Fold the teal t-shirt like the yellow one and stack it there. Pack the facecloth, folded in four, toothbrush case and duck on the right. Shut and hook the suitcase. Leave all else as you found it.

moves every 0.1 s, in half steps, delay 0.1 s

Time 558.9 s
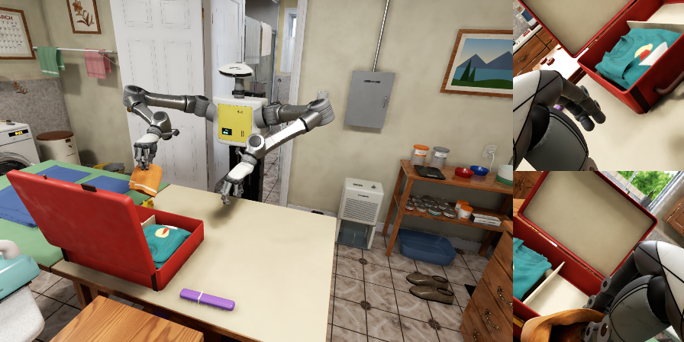C523 R387614511492594466477465409006t516533636i526553635m507558637r489546560e340558619 L482631483495600493557509582059t512487634i525411635m507411635r489457571e574554548

Rt503521494
Rt503521494
Rt503521494
R499498503t503521494
Rt503521494
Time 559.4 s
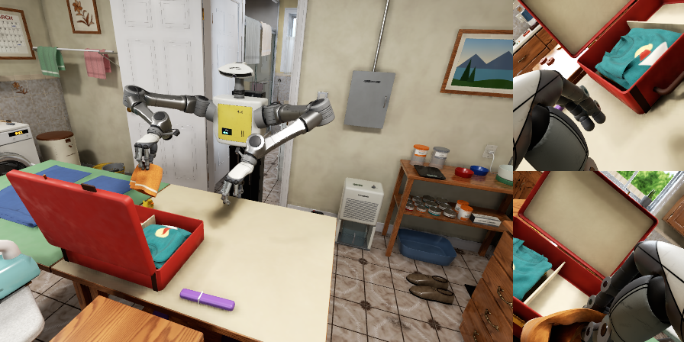C523 R388614511492594466477465409006t516533636i526553635m507558637r489546560e340558618 L482631483495600493557509582059t512487634i525411635m507411635r489457571e574554548

Rt503521494
Rt503521494
Rt503521494
Rt503521494
Rt503521494
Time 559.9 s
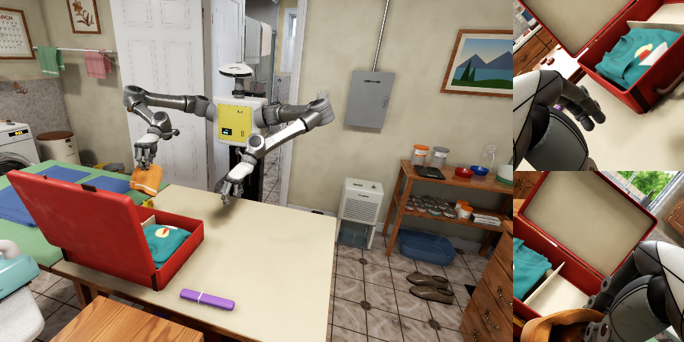C523 R388614511492594466477465409006t516533636i526553635m507558637r489546560e340558618 L482631483495600493557509582059t512487634i525411635m507411635r489457571e574554548

Rt503521494 B504500500
Rt503521494 B512500500
Rt503521494 B524500500
Rt503521494 B534500500
Rt503521494 B542500500
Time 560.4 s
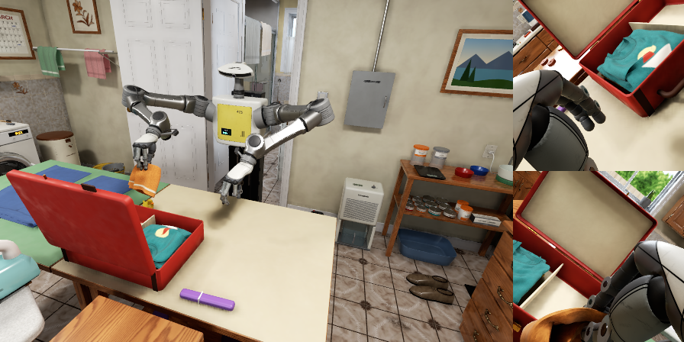C523 R386613506492594466477465409006t516533636i526553635m507558637r489546560e337559610 L480630478494600493557509582059t512487634i525411635m507411635r489457571e571555539

Rt503521494 B546500500
Rt503521494 B547499500
Rt503521494 B544499499
Rt503521494 B538500499
Rt503521494 B529500500
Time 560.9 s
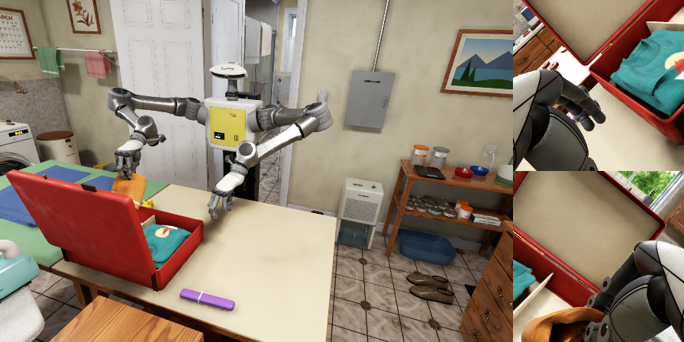C523 R377614482492594467477466409006t516533636i526553635m507558637r489546560e329558590 L471631454495600493557509582059t512487634i525411635m507411635r489457571e564554519

Rt503521494 B518500500
Rt503521494
Rt503521494
Rt503521494
Rt503521494
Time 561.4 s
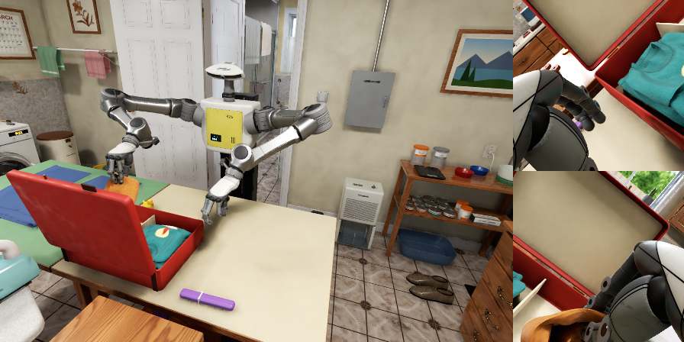C523 R376613479492594466477465409006t516533636i526553635m507558637r489546560e328558586 L470630450494600493557509582059t512487634i525411635m507411635r489457571e563554514

Rt503521494
Rt503521494
Rt503521494
Rt503521494
Rt503521494
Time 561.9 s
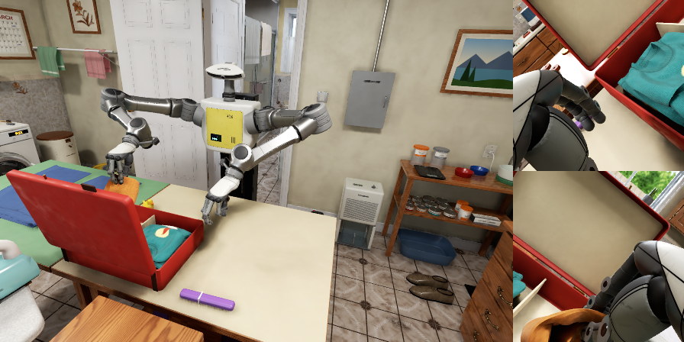C523 R376614478492594467477466409006t516533636i526553635m507558637r489546560e328558585 L470631450495600493557509582059t512487634i525411635m507411635r489457571e562554514

Rt503521494
Rt503521494
Rt503521494
Rt503521494
Rt503521494
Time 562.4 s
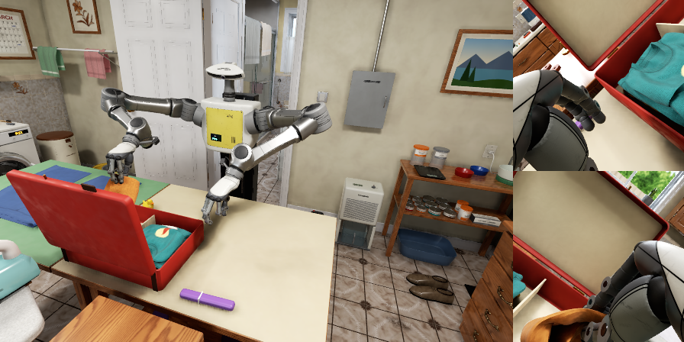C523 R376614478492594467477465409006t516533636i526553635m507558637r489546560e328558585 L470631450495600493557509582059t512487634i525411635m507411635r489457571e562554514

Rt503521494
Rt503521494
Rt503521494
Rt503521494
Rt503521494
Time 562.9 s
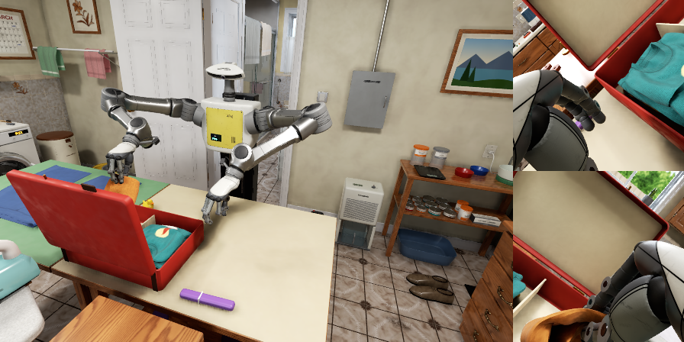C523 R376614478492594466477465409006t516533636i526553635m507558637r489546560e328558585 L470631450495600493557509582059t512487634i525411635m507411635r489457571e562554514

Rt503521494
Rt503521494
Rt503521494
R501500502502500499500t503521494
R499504498506500498500t503521494
R498510494508502497500t503521494
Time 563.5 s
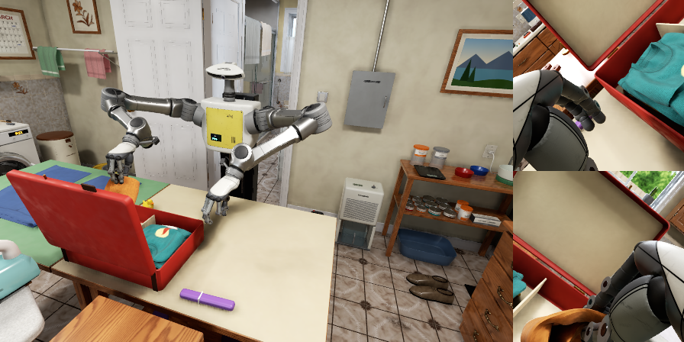C523 R376614478492594468477467408006t515533636i526553635m507558637r489546560e328558585 L470631450495600493557509582059t512487634i525411635m507411635r489457571e562554514

R497514492509502497500t503521494
R497516492511502496500t503521494
R497518492514502497500t503521494
R497520492516504497500t503521494
R497524491518504496500t503522494
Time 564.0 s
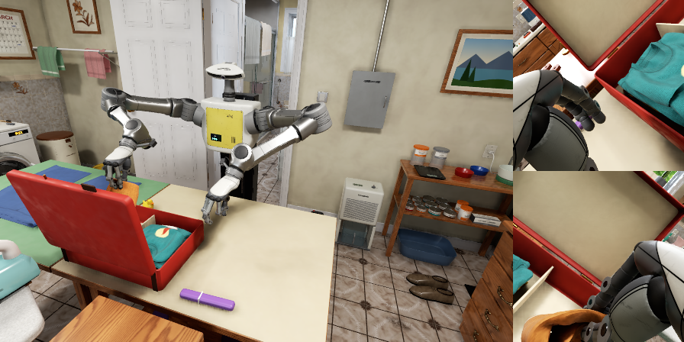C523 R375620476495598481473480406006t515532636i525552635m507557636r489546560e331557581 L470631450495600493557509582059t512487634i525411635m507411635r489457571e562554514

R497528491517504494500t503522494
R496532489517504494500t503522494
R496534489520504495500t503522494e525500468
R497536491520502495500t503522494e527500467
R497538491520502495500t503522494
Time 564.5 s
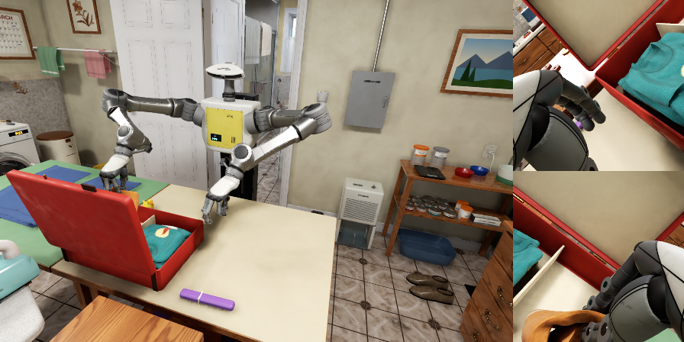C523 R374629473499600496470496405006t515532636i525552635m507557636r489546560e336557575 L470631450495600493557509582059t512487634i525411635m507411635r489457571e562554514

R497544491519504493500t503523494m499492496
R497546491521504493500t503523494
R495548491521504493500t503523494
R494546489517504494500t503523493i498493497m499492496
R495546487514504497500t503523493
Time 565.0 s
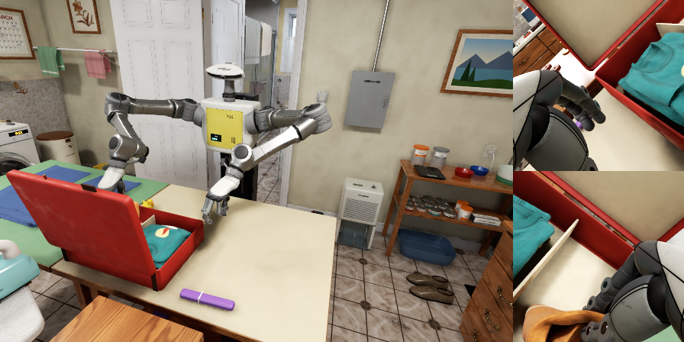C523 R373642471506599515467516407006t515532636i525551635m506556636r489546560e342562567 L470631450495600493557509582059t512487634i525411635m507411635r489457571e562554514

R492544484512502498500t503523493e532526465
R491542480508502497500t503524493m500492496
R490540478506502498500t503524493
R493538479506502498500t503524493
R493534481506502498500t503524493
